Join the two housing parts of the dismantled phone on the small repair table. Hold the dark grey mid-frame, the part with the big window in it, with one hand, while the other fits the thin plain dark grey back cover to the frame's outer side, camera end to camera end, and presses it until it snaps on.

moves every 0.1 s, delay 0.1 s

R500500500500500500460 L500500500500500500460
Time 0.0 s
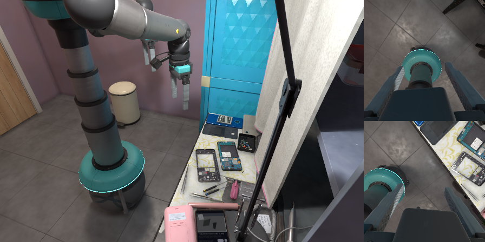C537 R497597407500600500545500411080e458513357 L463588468501600499544499410080e405551495

R501497498500502500460 L504499499501503499460
R503493494500505500460 L510497498502507497460
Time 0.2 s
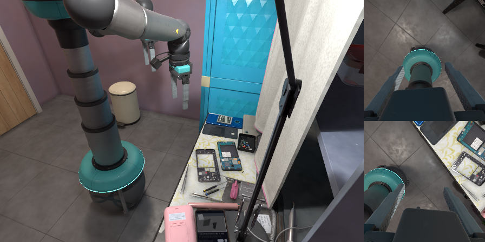C537 R497597407500600500544500410067e458513357 L464588468501600500543499409070e406551495

R506487488500509500460 L520494495504514495460
R508480483500513500460 L530491492507521492460
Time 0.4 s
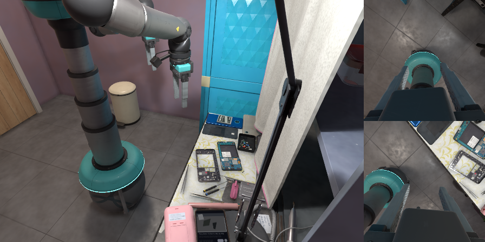C537 R498594405500600500538500407049e458510356 L468587467505600502533501406052e409550495

R510476480500516500465 L536489489508525490468
R510476479500518500500 L538488487508526490500
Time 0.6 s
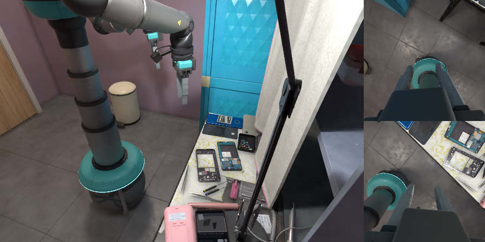C537 R500589400500600500527500404031e458504353 L476585464514599507515505401034e414547496

R509477480500519500500 L538487487508526489500
R510477482500519500500 L537486485508526489500
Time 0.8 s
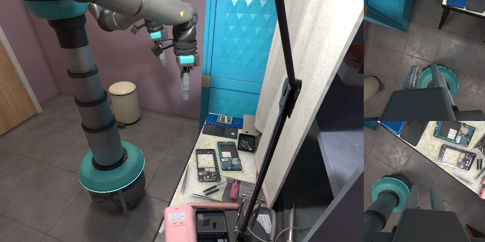C537 R502584396500600500512500401014e459498351 L484582461523597510496511401020e420544496

R509478483500520500500 L536486484508526489500
R508479483500521500500 L536485483508526488500
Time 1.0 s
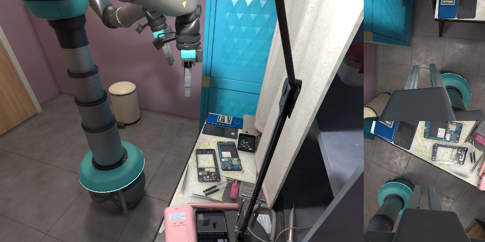C537 R504579392500600500497500400014e459492350 L492579458533594511478519404020e425541496

R507480485500522500500 L534485483508526488500
R506481486500523500500 L532485482508526488500
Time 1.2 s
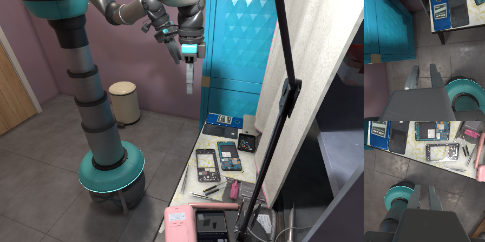C537 R506575389500600500481500402014e459485350 L500575454543590509462527412020e428538496

R505483487500525499500 L530484481508526488500
R505484487501526499500 L528484481508526488500
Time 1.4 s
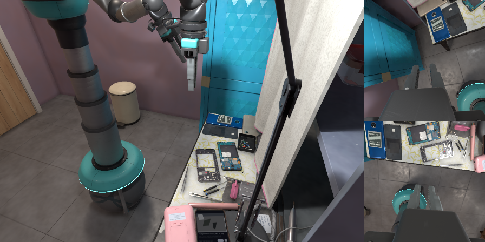C537 R507571386501600499462500407014e459479350 L506572450553585505448537423020e431535497

R505484488501526499500 L526484480508525487500
R505484489501527499500 L525483480509525487500
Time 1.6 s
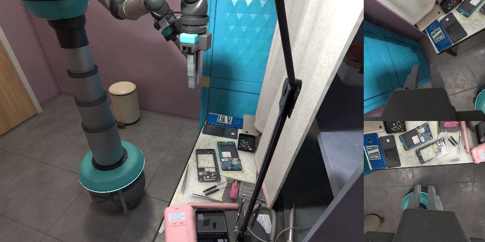C537 R508567383501600500445501417014e459474350 L512569445561579500439547437020e434532498

R504484490501529499500 L523483479509525487500
R504485489501530499500 L522483477509525487500e512485506
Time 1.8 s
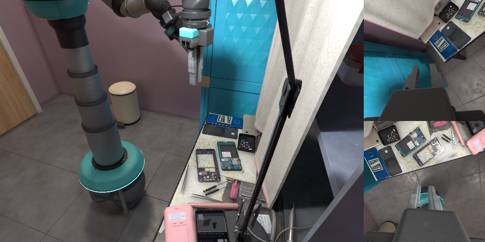C537 R509564381502600500428502431014e458469350 L517565440568573493433558453020e436530499

R504486489501530499500 L521483476509525487500
R504487489501530499500 L520482474510525487500
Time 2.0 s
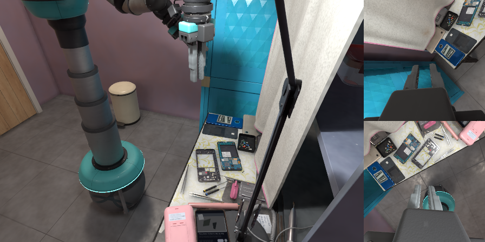C537 R510561378503600500414503449014e457465351 L522561435573567485432567471020e439526500

R504487489501530499500 L520483473510524487500
R503487489501529499500 L519484472510524488500
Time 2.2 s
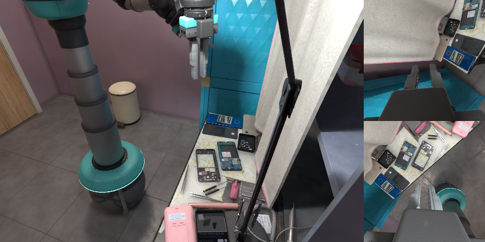C537 R511558376504600500405504470014e456463351 L526558429575561476435575489020e442522499

R503489491501525499500 L518484471510523488500
R502492494501518499500 L516484471510522488500
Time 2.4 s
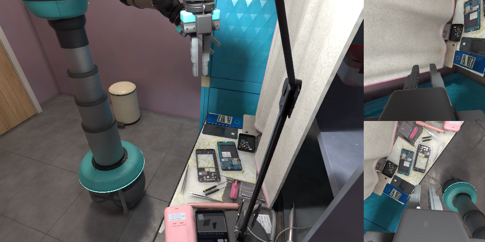C537 R512555374505600500400505493014e455460351 L531553421576555465444582510020e445518497

R501496497501510500500 L513487475509519490500
R501498498500503500500 L509491482507514493500
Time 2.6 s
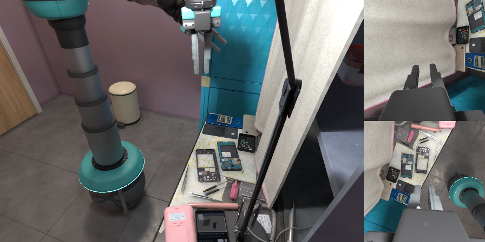C537 R512554373505600500400505498014e455459351 L533551417575553460451585520020e447514495

L505495490503508496500
R500500500 L502498497501503498500
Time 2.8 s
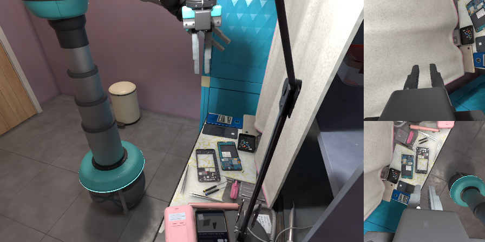C537 R512554373505600500400505498014e455459351 L534550414574552457455586526020e448512494

hold
hold
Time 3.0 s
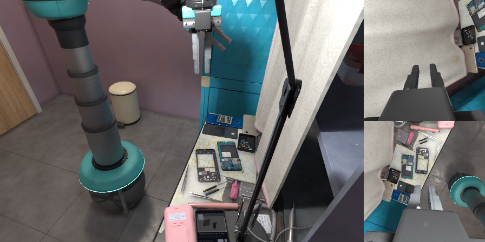C537 R512554373505600500400505498014e455459351 L534550414574551456456586526020e448512494

L500501500
R500503500 L500503500
R500506500e500504501 L499506500e501505501
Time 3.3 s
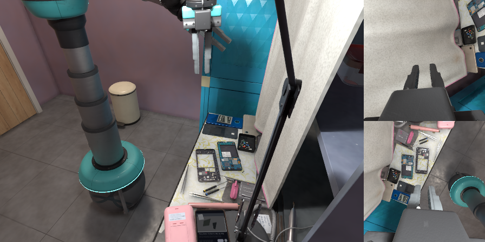C537 R512554373505600500400505498014e455459351 L534550414574551457456586526020e448512493

R500510500e500509501 L499510500e501509501
R500514500e500514500 L500514500e501514501
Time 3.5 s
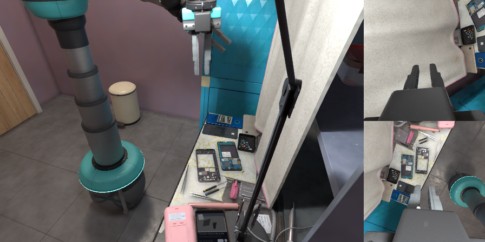C537 R512556373505600500400505498014e455461352 L534552414574551456456586526020e448514494

R500518500e500518500 L501518500e500518500
R500521500e500520500 L500522500e500521500
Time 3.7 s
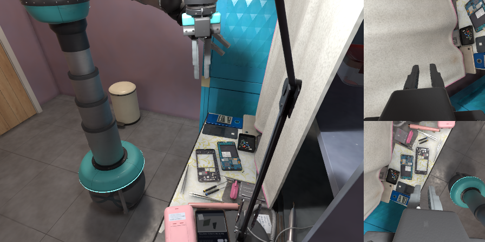C537 R512560373505600500400505498014e455465352 L534556414574552457456586526020e448518494

R500524500e501522500 L500524500e499523499
R500526501e501524499 L500526500e499523499
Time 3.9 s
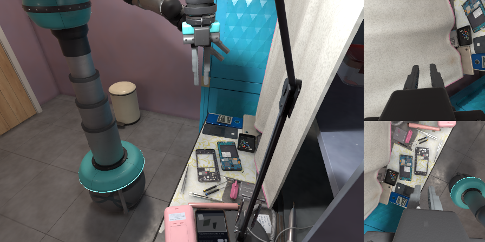C537 R512565373505600500400505498014e455470352 L534561414574552457456586526020e448523493

R500523500e500523499 L500523500e500522499
R500521500e500521500 L500521499e500521500
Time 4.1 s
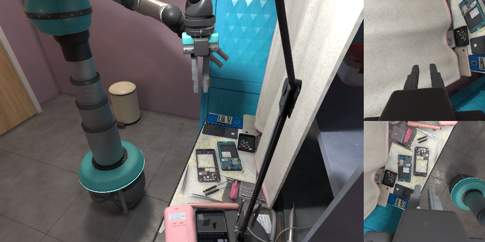C537 R512571373505600500400505498014e456476351 L534567414574552457456586526020e448528493

R500521500e500520500 L500520500e500521500
R500521500e500520500 L500521500e500521500
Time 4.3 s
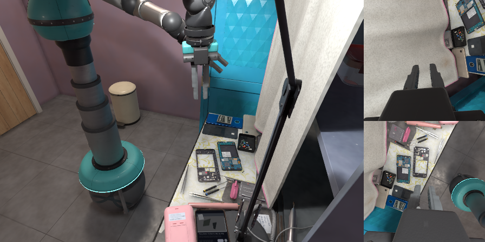C537 R512575373505600500400505498014e456480351 L534571414574552457456586526020e448532493

R500519500e499520500 L500520500e500520500
R500520500e500520500 L500520500e500520500
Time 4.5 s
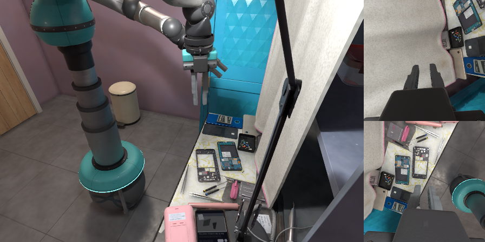C537 R512580373505600500400505498014e456485351 L534576414574552457456586526020e448537493

R500520500e500520500 L500519500e500520500
R500521500e500520500 L500521500e500521500
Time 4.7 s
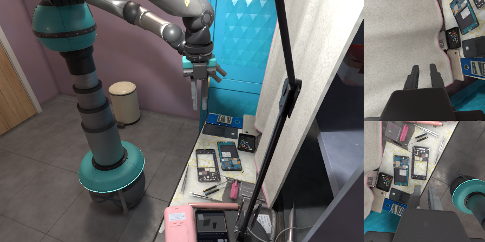C537 R512584373505600500400505498014e456489351 L534580414574551457456586526020e448541493

R500520500e499520500 L500520500e500521500
R500521500e500521500 L500521500e500521500
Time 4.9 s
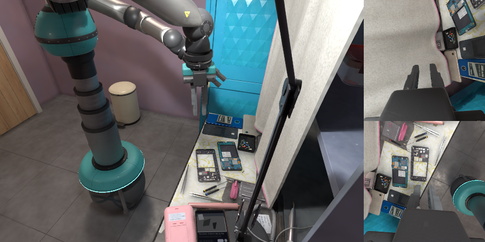C537 R512589373505600500400505498014e456494351 L534585414574551457456586526020e448546493

R500520500e500520500 L500520500e500520500
R500519500e500519500 L500519500e500519500
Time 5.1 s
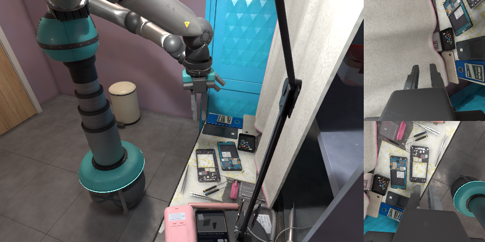C537 R512593373505600500400505498014e456498351 L534589414574552457456586526020e448551493

R500518500e499519500 L500519500e500519500
R500521500e500521500 L500521500e500520500
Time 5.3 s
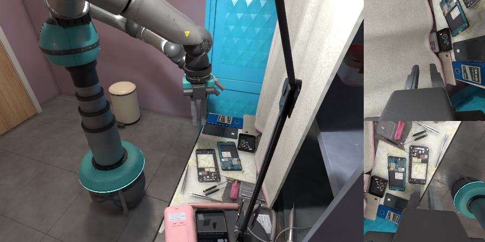C537 R512597373505600500400505498014e456502351 L534593414574551457456586526020e448555493

R500521500e500520500 L500520500e500520500
R500519500e500519500 L500518500e500519500
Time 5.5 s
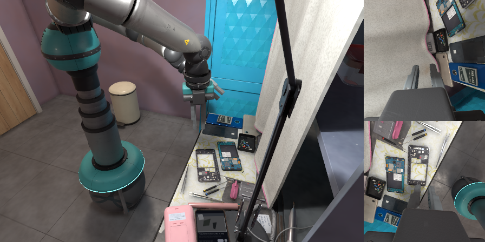C537 R512602373505600500400505498014e456507351 L534598414574552457456586526020e448559493

R500517500e499518500 L500517500e500518500
R500519500e500519500 L500520500e500519500
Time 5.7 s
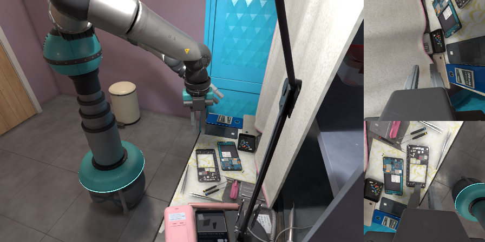C537 R512606373505600500400505498014e456511351 L534602414574551457456586526020e448563493

R500520500e500520500 L500520500e500520500
R500519500e500519500 L500519500e500520500
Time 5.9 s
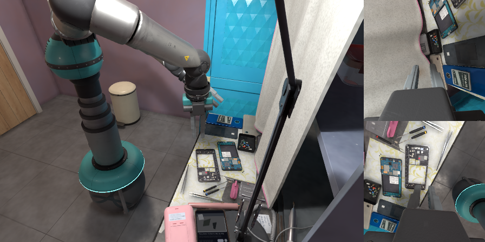C537 R512610373505600500400505498014e456515351 L534606414574552457456586526020e448568493

R500519500e500519500 L500519500e500519500
R500519500e500519500 L500520500e500519500
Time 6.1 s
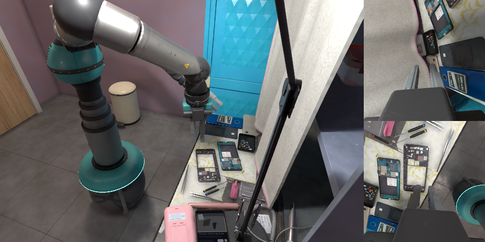C537 R512614373505600500400505498014e456520351 L534610414574551457456586526020e448572493

R500519500e500519500 L500519500e500519500
R500519500e500519500 L500519500e500519500
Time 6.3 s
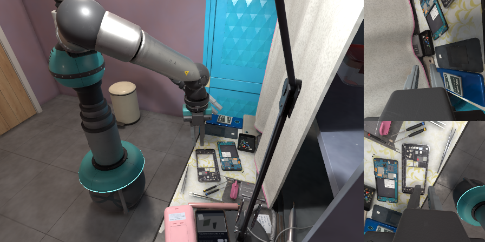C537 R512619373505600500400505498014e456524351 L534615414574551457456586526020e448576493

R500519500e500519500 L500519500e500519500
R500519500e500519500 L500518500e500519501
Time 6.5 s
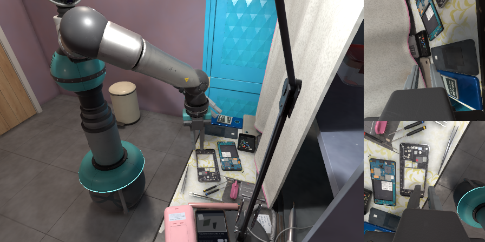C537 R512623373505600500400505498014e456528351 L534619414574551457456586526020e448580493

R500517500e499518500 L500516500e501518501
R500513500e498515501 L500513500e502516502
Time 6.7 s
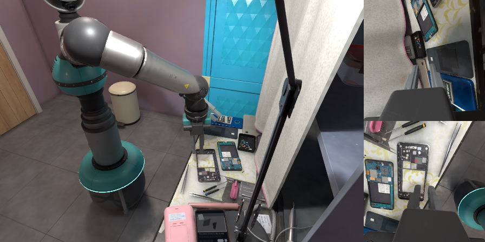C537 R512627373505600500400505498014e455532351 L534623414574551456456586526020e448584493

R500509500e498510500 L500509500e501512501
R500505500 L500505500e500506500
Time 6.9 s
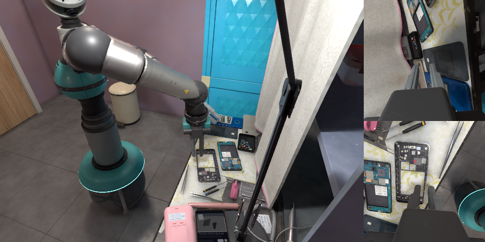C537 R512630373505600500400505498014e455535352 L534626414574551456456586526020e448587494

hold
R500501500 L500502500
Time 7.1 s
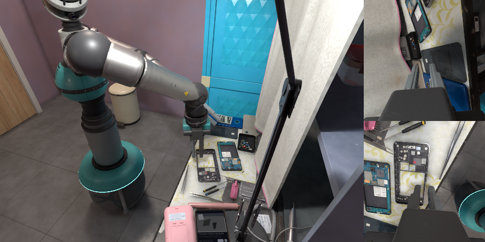C537 R512630373505600500400505498014e455535352 L534626414574551457456586526020e448588494

hold
hold
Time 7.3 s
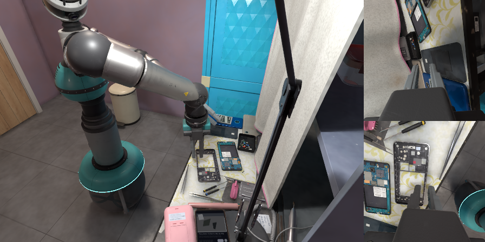C537 R512630373505600500400505498014e455535352 L534626414574551457456586526020e448588494

hold
R499504501 L499504500
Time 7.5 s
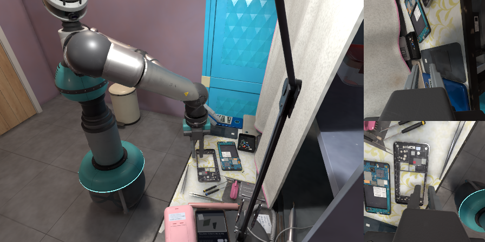C537 R512630373505600500400505498014e455535352 L534626414574551457456586526020e448588494

R499508502 L498507500
R498512503 L498511500500501500500
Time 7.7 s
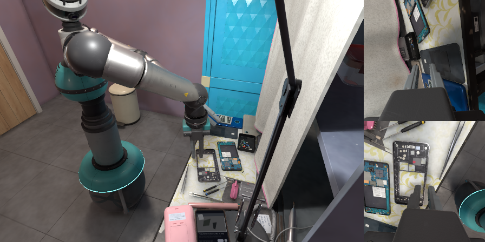C537 R511632373505600500400505498014e455536351 L534628414574551457456586526020e448589493

R499514504 L498514499
R499513503 L499512499
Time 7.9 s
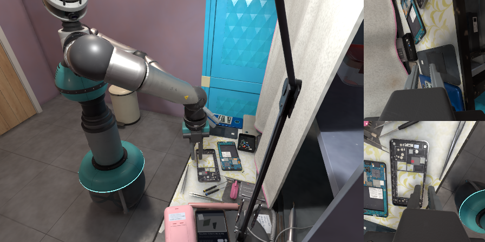C537 R511635374505600500400505498014e456538351 L533631414574551456456586527020e447590493

R500509500 L499508500
R500504499 L498503500
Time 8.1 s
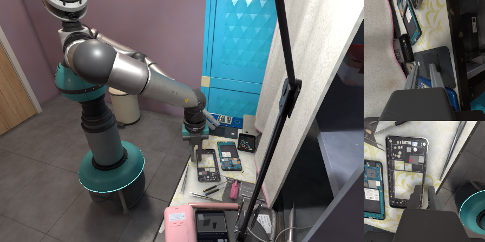C537 R511637374505600500400505498014e457539351 L533632414574551456456586527020e447591493

R500502500500500500486 L495503501500500501500
L492503502
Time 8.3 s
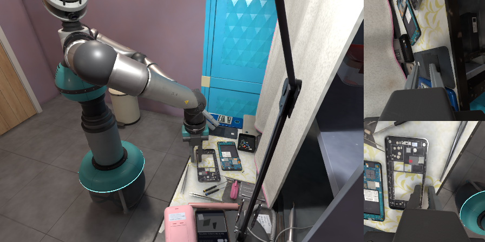C537 R511637374505600500400505498012e457540351 L533632414574551456456586527020e446591493

L489503502
L488503503
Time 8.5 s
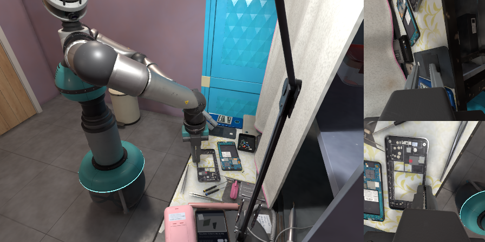C537 R511637374505600500400505498001e457540351 L530632414574551456456586526020e446592495

L488503503
L488503503
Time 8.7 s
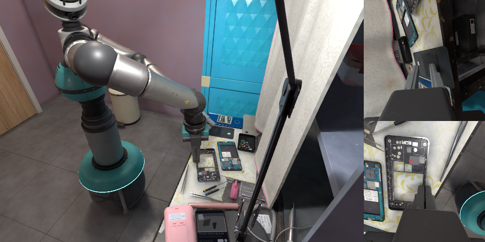C537 R511637374505600500400505498001e457540351 L528632415574551456456586526020e445593497

R500498500 L487503502
R500493500 L488503502
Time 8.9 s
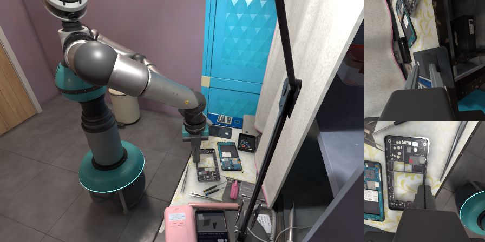C537 R511637374505600500400505498001e457539351 L525632415574551456457586526020e444595499

R499487500 L490503502
R497480498 L494500502
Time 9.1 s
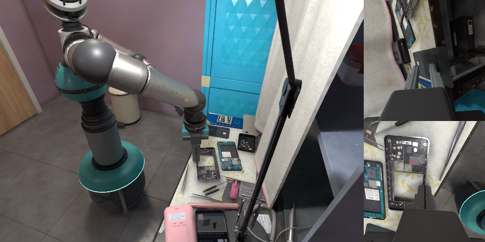C537 R511634374505600500400505498001e456537351 L523632416574551455456586526020e444596500

R495476497 L498497501
R495480497 L500494500
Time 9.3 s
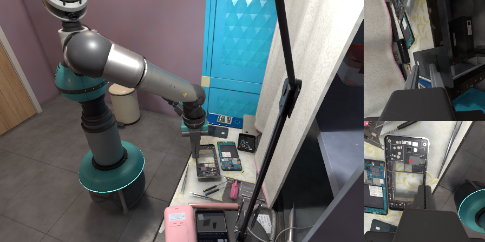C537 R510629374505600500400505498001e454533352 L523632416573552456456586526020e444595501

R496486498 L500493500
R498493499 L500496500
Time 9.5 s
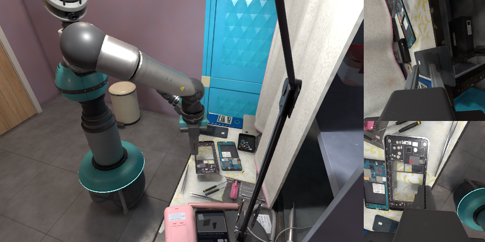C537 R509626373505600500400505498001e452530352 L523630416573552456456586526020e444595501

hold
hold
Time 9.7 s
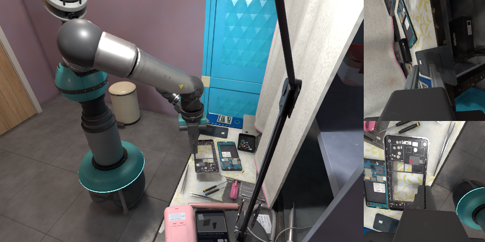C537 R509625373505600500400505498001e452530352 L523630416573552456456586526020e444594501

hold
R507498503502498496500 L494500502499498497500
R515494507505497490500 L486501504497496494500
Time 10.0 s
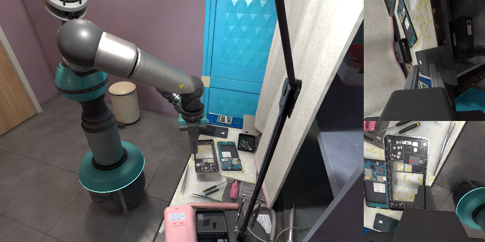C537 R509625373506600500400506498001e452530352 L523630416574551456456586526020e443596502

R524488513508495483500 L477502507495493490500
R533482518510494477500 L471501509494490486500
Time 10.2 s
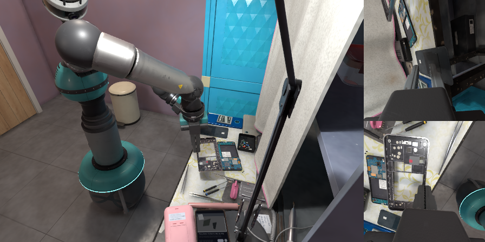C537 R513624375515599505401515495001e449529351 L519630417578546457460589522020e438603503

R535476522512494474500 L471502509493490485500
R532471524514494474500 L477504508493492485500
